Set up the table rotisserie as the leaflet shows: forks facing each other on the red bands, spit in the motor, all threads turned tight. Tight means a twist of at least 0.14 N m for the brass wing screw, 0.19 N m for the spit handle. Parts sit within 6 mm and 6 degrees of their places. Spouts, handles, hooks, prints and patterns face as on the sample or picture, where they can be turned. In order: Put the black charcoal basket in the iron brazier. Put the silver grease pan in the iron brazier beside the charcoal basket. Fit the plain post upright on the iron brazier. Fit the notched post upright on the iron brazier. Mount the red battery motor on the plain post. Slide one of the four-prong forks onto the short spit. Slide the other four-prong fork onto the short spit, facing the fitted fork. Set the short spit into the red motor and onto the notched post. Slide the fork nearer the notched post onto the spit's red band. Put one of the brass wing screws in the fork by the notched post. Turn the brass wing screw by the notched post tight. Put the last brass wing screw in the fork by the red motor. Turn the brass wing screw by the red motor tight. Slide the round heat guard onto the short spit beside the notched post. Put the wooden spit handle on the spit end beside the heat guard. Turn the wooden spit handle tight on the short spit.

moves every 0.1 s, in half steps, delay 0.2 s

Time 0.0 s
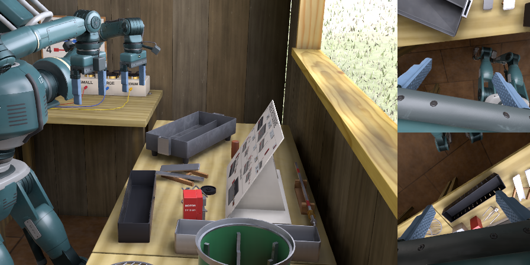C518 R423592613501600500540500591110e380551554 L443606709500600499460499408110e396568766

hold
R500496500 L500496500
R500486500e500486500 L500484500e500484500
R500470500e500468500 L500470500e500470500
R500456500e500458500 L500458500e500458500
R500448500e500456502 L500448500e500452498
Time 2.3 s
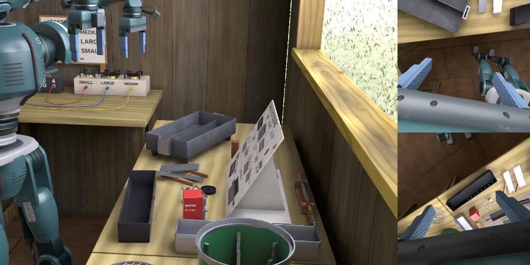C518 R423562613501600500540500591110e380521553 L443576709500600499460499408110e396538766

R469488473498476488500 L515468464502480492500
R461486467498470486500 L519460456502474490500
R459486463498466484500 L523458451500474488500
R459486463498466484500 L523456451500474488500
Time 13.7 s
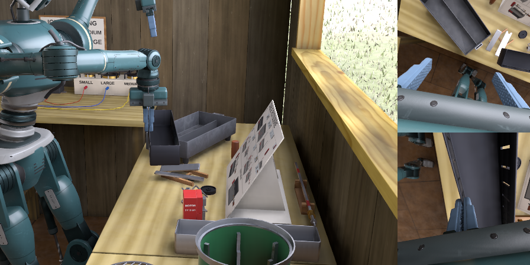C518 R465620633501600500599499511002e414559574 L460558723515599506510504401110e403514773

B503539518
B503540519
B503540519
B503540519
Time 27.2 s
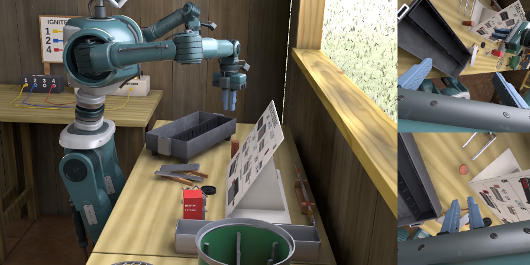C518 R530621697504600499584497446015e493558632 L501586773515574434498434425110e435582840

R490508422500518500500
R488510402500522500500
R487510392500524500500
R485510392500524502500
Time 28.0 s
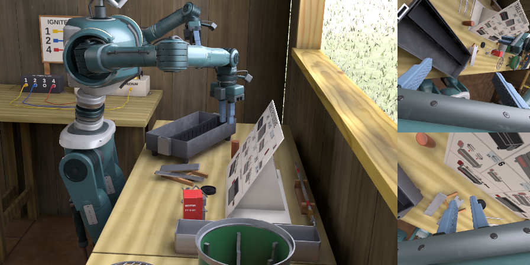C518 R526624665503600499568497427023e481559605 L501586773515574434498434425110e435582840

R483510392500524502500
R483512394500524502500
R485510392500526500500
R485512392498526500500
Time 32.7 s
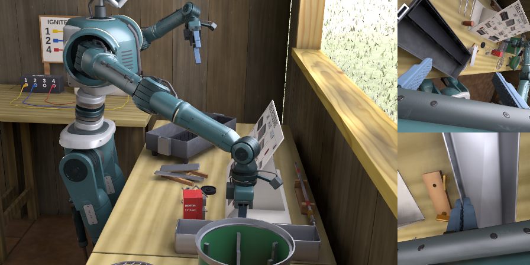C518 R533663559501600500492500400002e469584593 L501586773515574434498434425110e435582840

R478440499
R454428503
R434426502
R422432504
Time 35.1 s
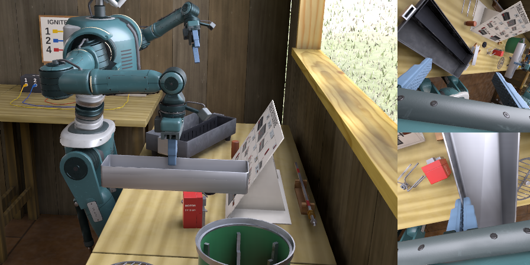C518 R485621567501600501492501400002e411571577 L499586779515574434498434425110e434582844

B490534500
B490536500
B490537500
B489537500
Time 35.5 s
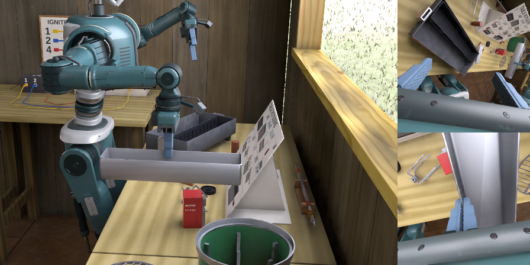C518 R482621581501600501492501400002e408571590 L496586792515574434498434425110e430582857

B489537500
B490536500
B491533500
B491530500
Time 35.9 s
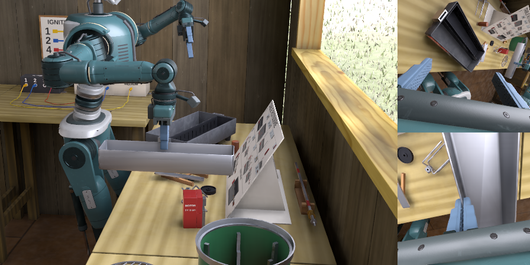C518 R478621597501600500492501400002e404571606 L492586809515574434498434425110e427582874

B492527500
B493524500
B495519500
R500498500 B496513500
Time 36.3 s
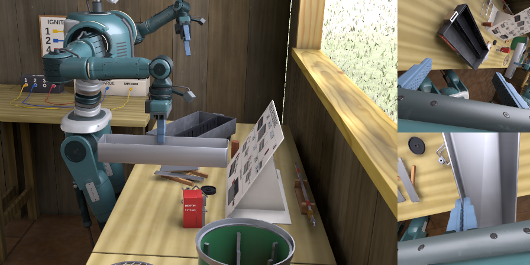C518 R475621610501600500492501400002e401571619 L489586821515574434498434425110e423582887

B498507500
hold
hold
hold
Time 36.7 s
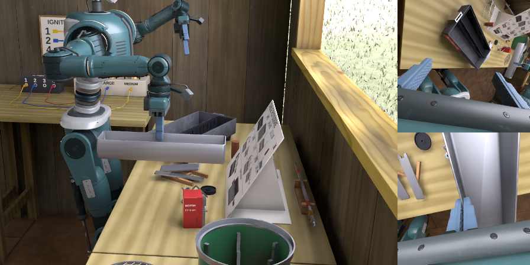C518 R474621615501600500492500400002e399571626 L488586826515574434498434425110e422582893

hold
hold
R502498510498492500500
R504500518498484500500
R505500530500474500500
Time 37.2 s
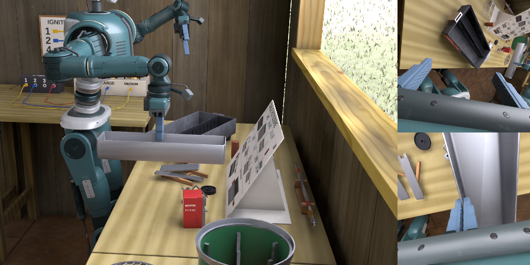C518 R474621614501600501492501400002e399571626 L488586826515574434498434425110e422582893

R507502538500466500500
R509502542500462500500
R509502542498462500500
R507502540498462498500
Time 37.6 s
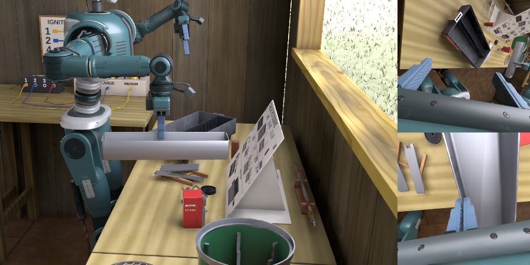C518 R475622620501600500510500401002e400571626 L488586826515574434498434425110e422582893

R507502540500462498500
R507502540500464500500
R507502542500464500500
R507502542500462500500
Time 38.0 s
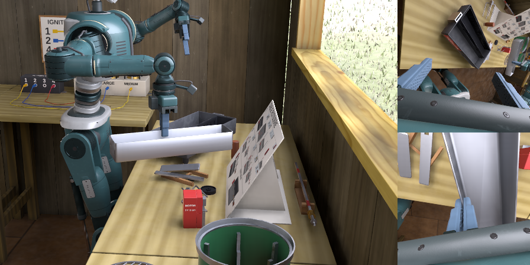C518 R476623629501600500538500407002e401570625 L488586826515574434498434425110e422582893

R509502542500462500500
R509502542498462500500
R507502542500464498500
R507500540500464498500
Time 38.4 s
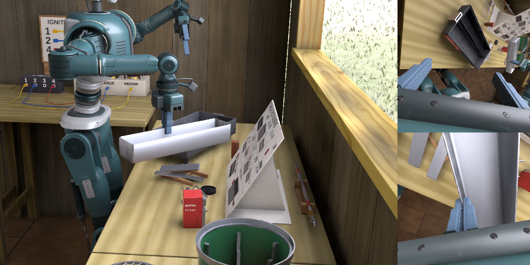C518 R478624638500600500562500421002e404570625 L488586826515574434498434425110e422582893

R507500540500462498500
R509502542500462500500
R509504542500464500500
R507502542500464498500
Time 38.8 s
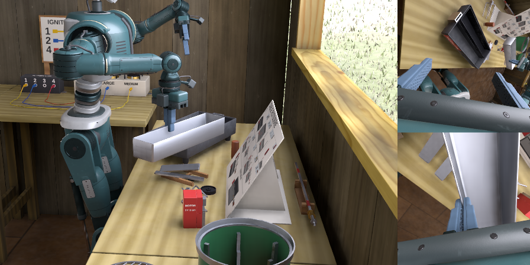C518 R479625645501600500579499439002e407569625 L488586826515574434498434425110e422582893

R507502542500462498500
R507502542500462500500
R507502540500462500500
R507502540500464498500
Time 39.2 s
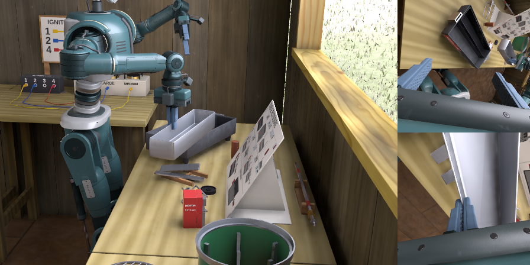C518 R481626656501600500594499467002e412569626 L488586826515574434498434425110e422582893

R507502542500464498500e528490505 Le500502500
R509502542500462498500
R509502542500462498500
R507504542500464500500
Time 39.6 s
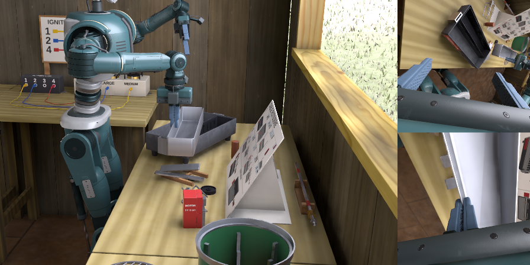C518 R482627663501600500600499490002e418568626 L488586826515574434498434425110e422582893

R507502542500464500500
R507502542502462500500
R507502542502462498500
R507502542500462498500
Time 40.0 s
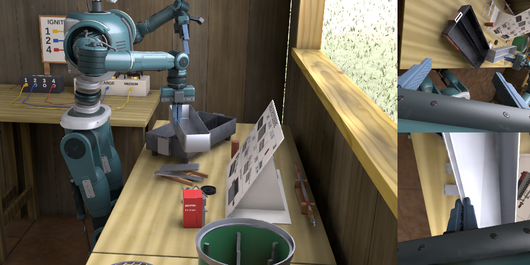C518 R484628673501600500598499522002e425567628 L488586826515574434498434425110e422582893

R509502542500462498500
R509502542500462500500
R507502542502464500500e538492517
R507502542502464500500e534490515
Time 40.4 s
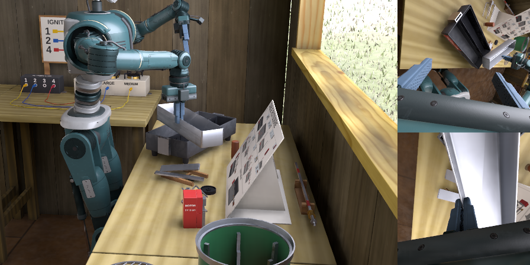C518 R486629682501600500587499549002e432566630 L488586826515574434498434425110e422582893

R507502540502464498500e536494519
R507502540500462500500e538496521
R507502542500462500500
R507504542500462500500
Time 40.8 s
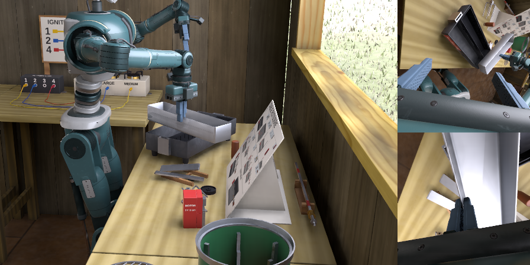C518 R488630691501600500571499570002e440565633 L488586826515574434498434425110e422582893

R507500542502464498500
R507502542502464498500
R507502542502462500500
R509504542500462500500
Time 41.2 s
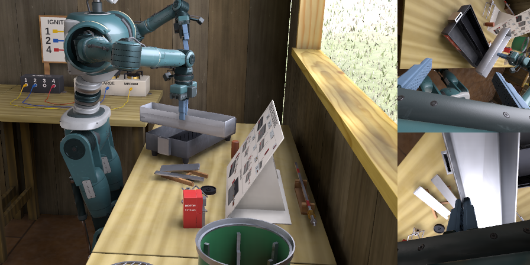C518 R489631698501600499551500586002e448564638 L488586826515574434498434425110e422582893

R507504542500464500500
R507502542502464500500
R507502542502462500500
R507502542502462500500
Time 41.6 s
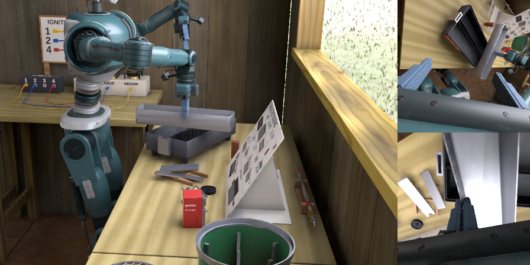C518 R491632708501600499522501597002e455565644 L488586826515574434498434425110e422582893

R507502542500462500500
R507502542500464500500
R507502542502464500500e529496535
R507502540502462500500
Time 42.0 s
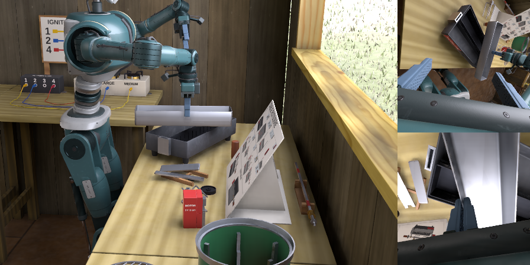C518 R492633717501600500494501600002e462565650 L488586826515574434498434425110e422582893

R507502540502462500500
R507504542502464500500
R507502542500464500500
R507502542500462500500
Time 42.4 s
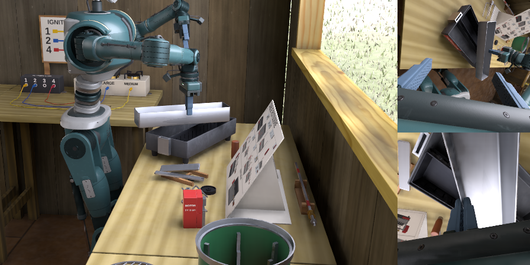C518 R494634725501600500470501595002e468565657 L488586826515574434498434425110e422582893

R507502542500462500500
R507504540502464500500
R507504540502464500500
R507502542502462502500
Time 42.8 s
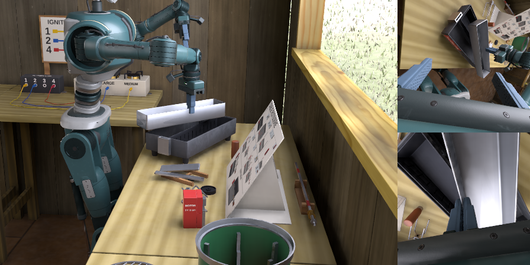C518 R496635735501600500442501581002e473566665 L488586826515574434498434425110e422582893

R505502542500464502500
R505502532500470500500
R503500522500478500500
R502498512
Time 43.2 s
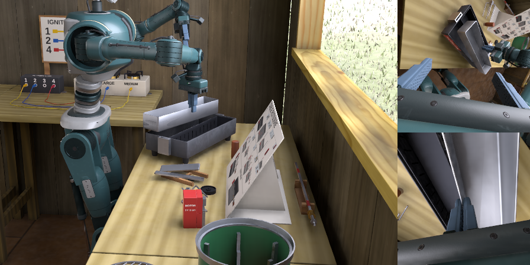C518 R497636744500600500422500562002e477567673 L488586826515574434498434425110e422582893

hold
hold
hold
R496510506
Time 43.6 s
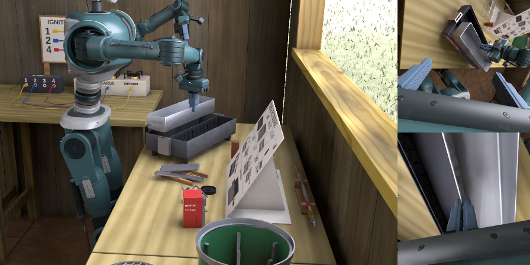C518 R498636747501600500416501554002e478568676 L488586826515574434498434425110e422582893

R492520510
R494520508
R498514504
R498512500500502502500
R498514500
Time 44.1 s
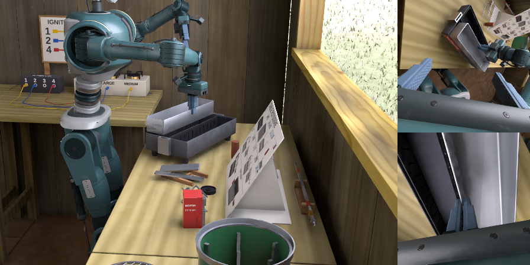C518 R497640748501600500416501554002e479569677 L488586826515574434498434425110e422582893

R500512498
R500510498
hold
hold
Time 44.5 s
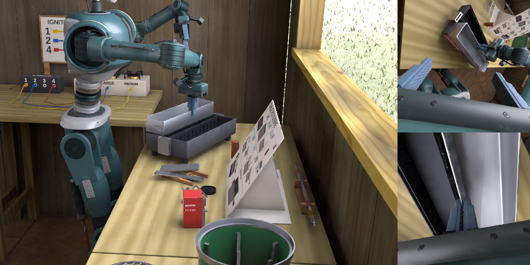C518 R497641749499600501417498555002e479571677 L488586826515574434498434425110e422582893

R500502498
R500496498
R500490498
R500486498
hold
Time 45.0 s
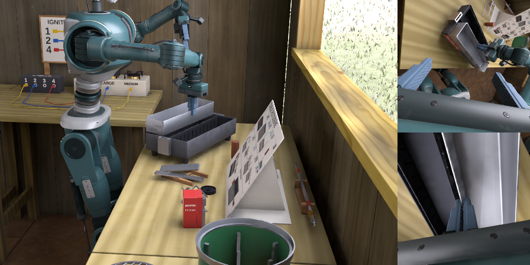C518 R497640748499600501417499555002e479570677 L488586826515574434498434425110e422582893

hold
hold
R500504500500500500500
R500510500500500498500
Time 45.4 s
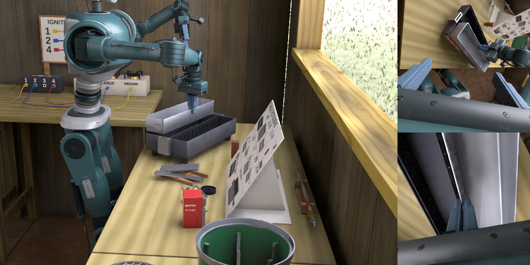C518 R497639748500600499417501555002e479569677 L488586826515574434498434425110e422582893

R498512502
R500514500
hold
R500512498
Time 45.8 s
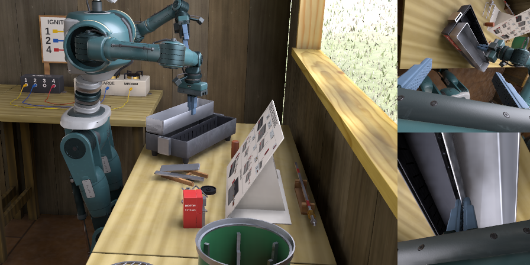C518 R497640748501600500416501555002e479570677 L488586826515574434498434425110e422582893

hold
hold
R500502498
R500496498
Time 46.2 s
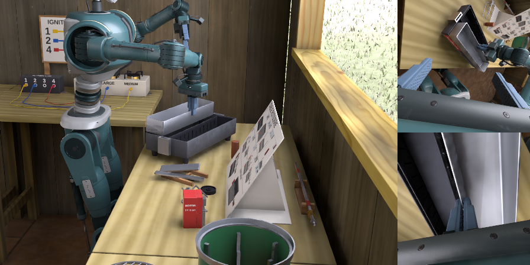C518 R497641749500600501416499555003e479571677 L488586826515574434498434425110e422582893

R500490498
R500488498
R500488500
hold
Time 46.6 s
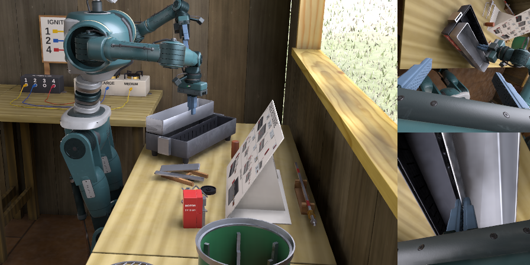C518 R497640748501600500417501555002e479570677 L488586826515574434498434425110e422582893

hold
hold
R500506500e502498506
R500512500500500500500
R500514500
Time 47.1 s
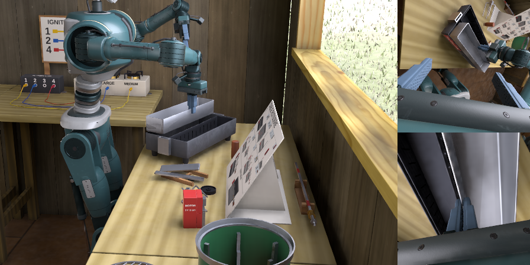C518 R497638748502600499417502555002e479569677 L488586826515574434498434425110e422582893

R500514500
R500514498
hold
hold
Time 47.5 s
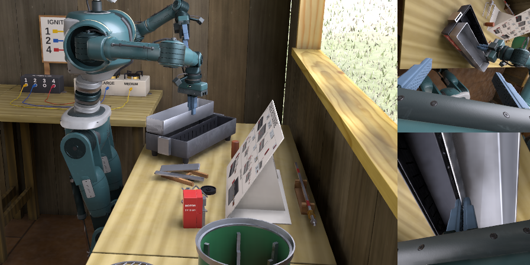C518 R497640748500600500416500555002e479569677 L488586826515574434498434425110e422582893

hold
R498502498
R498496498
R500492498
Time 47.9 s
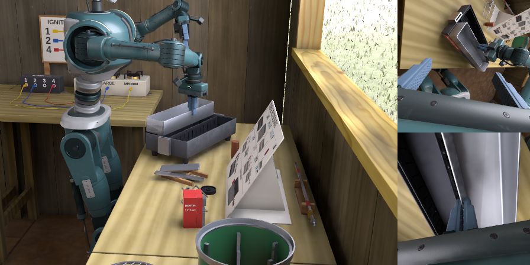C518 R497640748500600500416500555002e479570677 L488586826515574434498434425110e422582893

R500488498
hold
hold
R500496502
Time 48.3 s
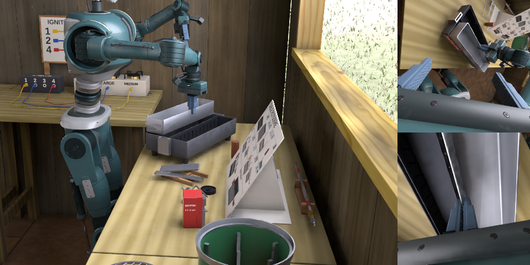C518 R497639748502600499416502555002e479569677 L488586826515574434498434425110e422582893

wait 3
R506502494
R510506490500498500500
R508508492
R502508498
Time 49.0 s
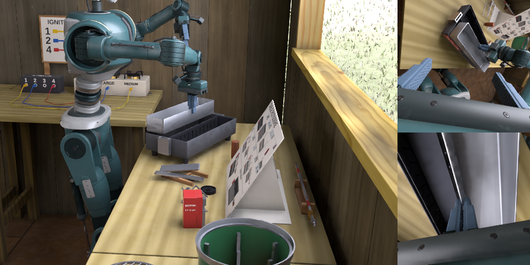C518 R497639748502600499416502555002e479568677 L488586826515574434498434425110e422582893

R500508500
R498508500
hold
hold
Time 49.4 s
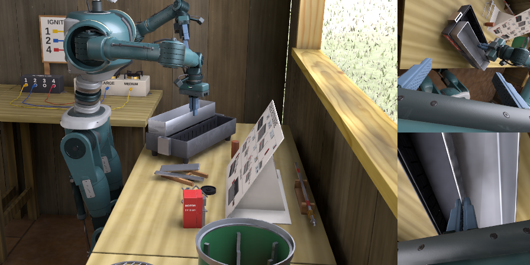C518 R499641747503600499416503554002e479569677 L488586826515574434498434425110e422582893

R500498500
hold
R500502500
R500514500
R498528502
